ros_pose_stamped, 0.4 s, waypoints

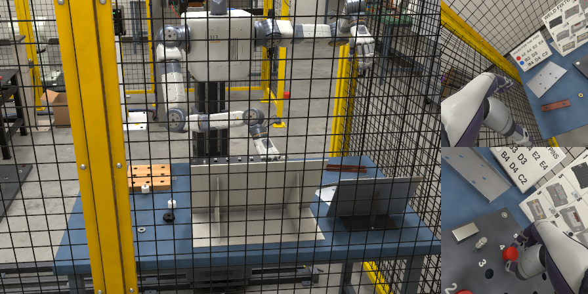R 526 65 52, 0 0 -100, 97 23 0, 12, tips 16 28 124, 16 64 125, 7 45 63, -10 43 56, -22 42 51. L 424 446 427, 0 0 -100, -99 13 0, 96, tips 15 12 123, 21 -106 124, 4 -106 125, -13 -107 122, -28 -104 102. Base. Camera 2035 -586 910, -87 26 -42, 29 96 0
right_pose: {position: {x: 0.5257, y: 0.0652, z: 0.0524}, orientation: {x: -0.620, y: -0.785, z: -0.001, w: 0.002}}
right_gripper: {position: 0.0118}
right_thumb: {thumb_x: 0.0164, thumb_y: 0.0276, thumb_z: 0.1240}
right_index: {index_x: 0.0165, index_y: 0.0636, index_z: 0.1251}
right_middle: {middle_x: 0.0069, middle_y: 0.0451, middle_z: 0.0628}
right_ring: {ring_x: -0.0103, ring_y: 0.0427, ring_z: 0.0557}
right_little: {little_x: -0.0221, little_y: 0.0421, little_z: 0.0511}
left_pose: {position: {x: 0.4239, y: 0.4461, z: 0.4271}, orientation: {x: -0.660, y: 0.751, z: -0.002, w: 0.000}}
left_gripper: {position: 0.0960}
left_thumb: {thumb_x: 0.0150, thumb_y: 0.0120, thumb_z: 0.1231}
left_index: {index_x: 0.0211, index_y: -0.1057, index_z: 0.1242}
left_middle: {middle_x: 0.0040, middle_y: -0.1062, middle_z: 0.1253}
left_ring: {ring_x: -0.0125, ring_y: -0.1069, ring_z: 0.1215}
left_little: {little_x: -0.0282, little_y: -0.1044, little_z: 0.1022}
base: {forward: 0.0000, left: 0.0000, turn_left: 0.000}

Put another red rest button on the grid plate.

right_pose: {position: {x: 0.5258, y: 0.0653, z: 0.0523}, orientation: {x: -0.620, y: -0.784, z: -0.001, w: 0.002}}
right_gripper: {position: 0.0000}
right_thumb: {thumb_x: 0.0191, thumb_y: 0.0498, thumb_z: 0.1169}
right_index: {index_x: 0.0191, index_y: 0.0428, index_z: 0.1170}
right_middle: {middle_x: 0.0069, middle_y: 0.0452, middle_z: 0.0628}
right_ring: {ring_x: -0.0107, ring_y: 0.0422, ring_z: 0.0562}
right_little: {little_x: -0.0216, little_y: 0.0420, little_z: 0.0511}
left_pose: {position: {x: 0.4239, y: 0.4461, z: 0.4272}, orientation: {x: -0.660, y: 0.751, z: -0.002, w: 0.000}}
